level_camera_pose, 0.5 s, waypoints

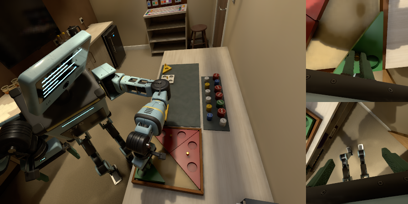R -431 494 213, 0 100 0, -78 0 -63, 110. L -140 690 279, 0 100 1, -53 1 -85, 13. Base. Camera 767, -12 70 70, 98 17 0
R392623303500600500422500437110 L465673320500600501447501415013 B500500500

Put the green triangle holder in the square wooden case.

L465676320500600501447501415000
